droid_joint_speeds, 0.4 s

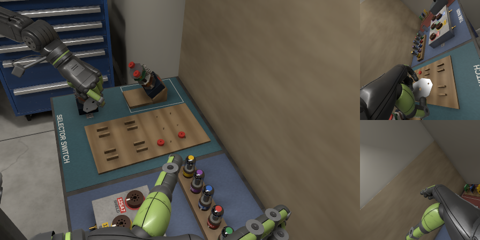R joints 44 69 0 140 -137 80 -49, 447 -292 437, 82 56 -14, 57 -82 6, 96, tips 15 -12 123, 21 106 124, 4 106 125, -13 107 122, -28 104 102. L joints 120 90 -124 136 81 -40 -14, 378 251 123, 30 3 -95, -52 85 -14, 28, tips 17 -18 107, 16 -77 108, 7 -45 63, -10 -42 56, -22 -42 51. Torso joints 420. Base. Camera 328 -418 684, 32 65 -69, 92 -37 9

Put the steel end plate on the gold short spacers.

[-0.03, 0.00, 0.01, 0.01, -0.01, -0.01, 0.01, 0.00, 0.000, 0.000, 0.000, 0.000, 0.000, 0.000, 0.000, 0.000, 0.000, 0.000, 0.000, 0.000, 0.000, 0.000, 0.000, -0.06, 0.46, 0.31, 0.11, -0.53, -0.54, 1.23, 0.87, 0.000, 0.000, 0.000, 0.000, 0.000, 0.000, 0.000, 0.000, 0.000, 0.000, 0.000, 0.000, 0.000, 0.000, 0.000, 0.004, 0.000, 0.000, 0.000]
